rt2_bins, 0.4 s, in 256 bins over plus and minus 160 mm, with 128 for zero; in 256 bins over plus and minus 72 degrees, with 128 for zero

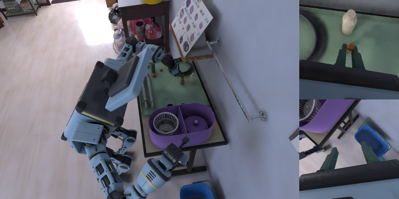R 524 -257 967, 12 35 -93, 95 -32 0, 60. L 517 489 816, 57 7 -82, 12 -99 0, 15. Base. Camera 511 -683 1959, -15 62 -77, 99 14 -7

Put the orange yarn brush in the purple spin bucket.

0 128 128 128 128 128 128 116 127 124 147 128 128 125 254 128 128 128
